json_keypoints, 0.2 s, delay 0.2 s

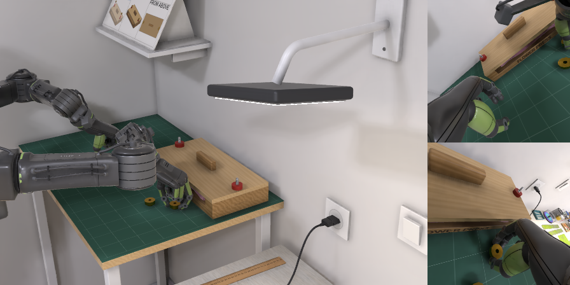R 531 -117 16, -1 1 -100, 76 -65 -1, 23, tips 15 27 124, 24 65 126, 6 65 126, -10 40 62, -21 39 56. L 444 119 76, -1 1 -100, -100 0 1, 34, tips 15 -22 124, 23 -71 126, 6 -72 125, -10 -40 66, -22 -39 59. Base. Camera -64 -1379 805, 46 79 -40, 86 -51 -3
{"right": {"points": [531.5, -117.9, 135.9, 514.2, -102.9, 16.1, 547.0, -131.0, 15.6], "thumb": [15.1, 27.1, 124.2], "index": [23.9, 65.3, 125.7], "middle": [6.2, 65.0, 125.5], "ring": [-9.5, 40.2, 62.2], "little": [-20.8, 39.3, 56.2]}, "left": {"points": [444.3, 118.5, 196.0, 416.4, 119.4, 76.1, 470.8, 119.5, 75.8], "thumb": [15.1, -22.2, 124.1], "index": [23.4, -71.3, 125.5], "middle": [6.5, -71.9, 125.0], "ring": [-10.0, -40.5, 65.7], "little": [-21.5, -38.9, 59.5]}, "base": [0.0, 0.0, 0.000]}

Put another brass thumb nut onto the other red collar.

{"right": {"points": [531.5, -117.7, 141.9, 520.0, -107.6, 22.0, 541.3, -125.8, 21.7], "thumb": [16.3, 37.4, 121.9], "index": [22.8, 59.6, 124.0], "middle": [5.8, 59.8, 123.4], "ring": [-10.0, 40.8, 59.6], "little": [-21.0, 41.1, 53.9]}, "left": {"points": [445.1, 114.3, 195.8, 412.0, 115.8, 76.0, 476.7, 114.6, 75.6], "thumb": [15.1, -16.2, 124.1], "index": [23.4, -77.3, 125.5], "middle": [6.5, -76.9, 124.9], "ring": [-10.0, -40.5, 65.0], "little": [-21.4, -39.4, 59.2]}, "base": [-0.1, 0.0, 0.000]}
